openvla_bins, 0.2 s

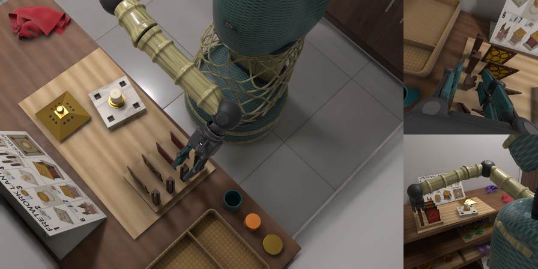R -51 103 1431, -54 69 49, -68 -70 24, 42. Camera 1506, 6 -38 -92

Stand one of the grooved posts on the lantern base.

126 135 139 128 128 128 97
